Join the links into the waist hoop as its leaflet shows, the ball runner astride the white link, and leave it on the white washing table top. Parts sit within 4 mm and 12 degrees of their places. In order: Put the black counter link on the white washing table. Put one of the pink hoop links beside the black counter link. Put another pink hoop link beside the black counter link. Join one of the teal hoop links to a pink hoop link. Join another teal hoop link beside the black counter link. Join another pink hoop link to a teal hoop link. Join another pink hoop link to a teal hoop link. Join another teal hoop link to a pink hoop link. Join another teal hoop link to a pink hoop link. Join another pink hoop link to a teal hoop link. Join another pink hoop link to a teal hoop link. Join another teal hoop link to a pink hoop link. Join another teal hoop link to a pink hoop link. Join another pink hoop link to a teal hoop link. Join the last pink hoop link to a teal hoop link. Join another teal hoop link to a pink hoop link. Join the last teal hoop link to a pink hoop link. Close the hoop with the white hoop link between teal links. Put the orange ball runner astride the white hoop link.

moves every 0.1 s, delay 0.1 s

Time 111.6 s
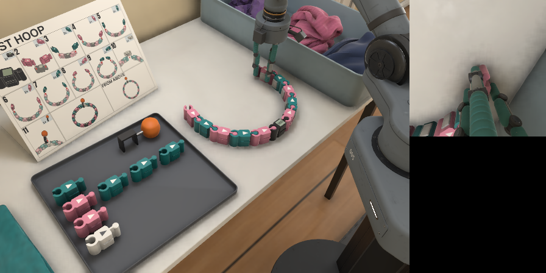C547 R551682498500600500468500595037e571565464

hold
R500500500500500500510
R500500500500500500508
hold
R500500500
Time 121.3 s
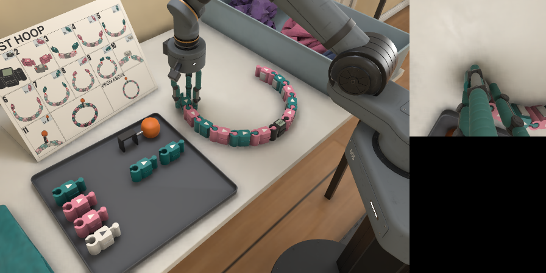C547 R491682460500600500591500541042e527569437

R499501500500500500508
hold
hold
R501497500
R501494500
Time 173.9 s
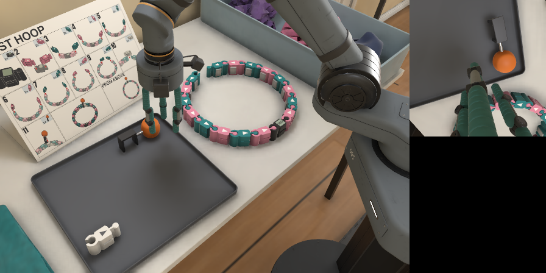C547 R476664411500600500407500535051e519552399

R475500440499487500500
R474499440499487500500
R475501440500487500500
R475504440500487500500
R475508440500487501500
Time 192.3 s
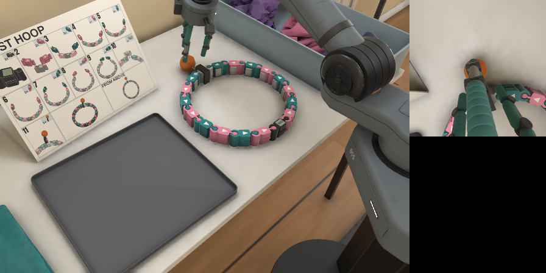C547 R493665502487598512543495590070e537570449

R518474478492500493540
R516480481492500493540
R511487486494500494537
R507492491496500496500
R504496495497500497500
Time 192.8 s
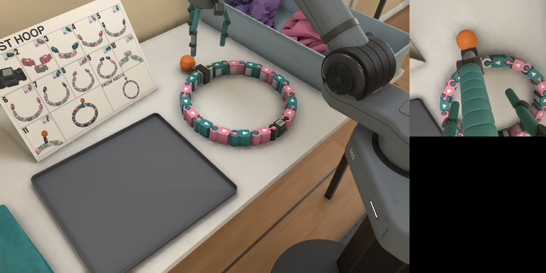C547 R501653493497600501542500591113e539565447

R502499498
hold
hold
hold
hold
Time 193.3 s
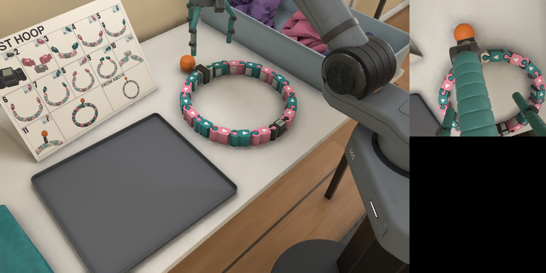C547 R502653492499600499542501591128e538566448

hold
hold
hold
hold
hold
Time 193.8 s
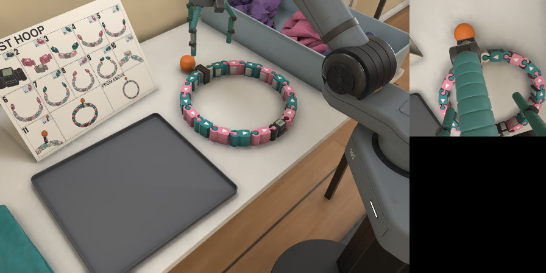C547 R502653492499600499542501591128e538566448

hold
hold
hold
hold
hold
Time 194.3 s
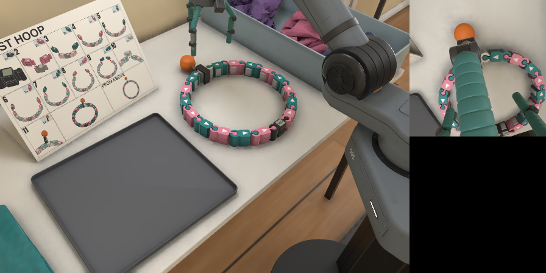C547 R502653492499600499542501591128e538566448

done
